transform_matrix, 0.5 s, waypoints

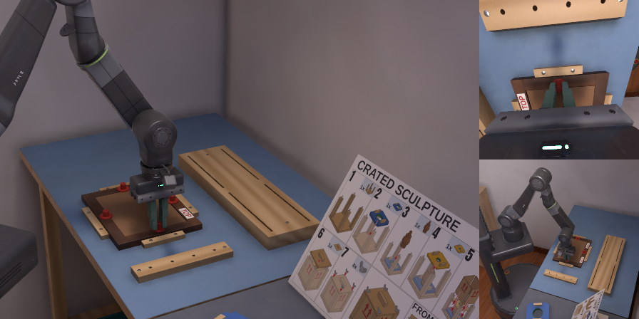R 345 -323 35, 1 0 -100, -76 66 -1, 12. Base. Camera -983 -976 905, 85 30 -43, 34 -94 3
matrix: -0.655 -0.756 0.006 0.345 -0.756 0.655 -0.003 -0.323 -0.001 -0.007 -1.000 0.035; gripper: 0.012
base: 0.000 0.000 0.000

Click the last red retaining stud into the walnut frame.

matrix: -0.655 -0.755 0.006 0.344 -0.755 0.655 -0.004 -0.322 -0.001 -0.007 -1.000 0.020; gripper: 0.000
